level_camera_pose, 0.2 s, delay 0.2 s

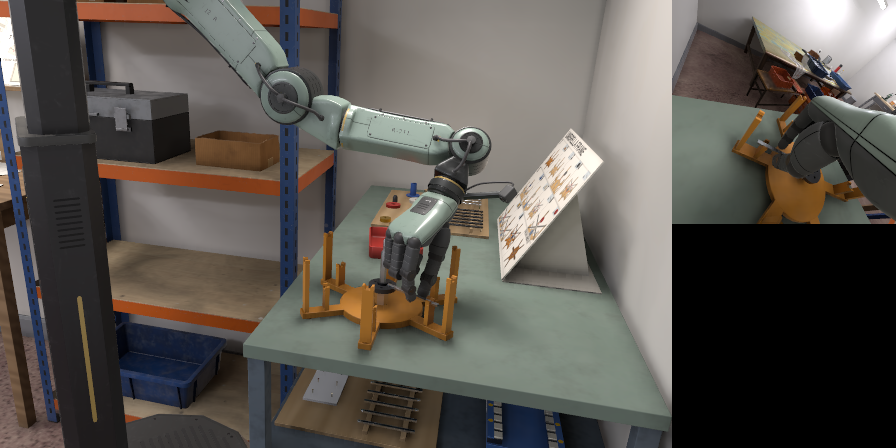R 150 404 860, -4 100 -9, -77 -8 -63, 2, tips 20 41 149, 21 72 150, 8 53 89, -13 48 79. Base. Camera 470, 1 32 95, 100 -3 0
R538601465496600491423492437002t500500500i500500500m500500500r500500500 B500500500

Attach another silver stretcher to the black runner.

R540590467495600493432492427000t501512497i502489497m500500497r500501497
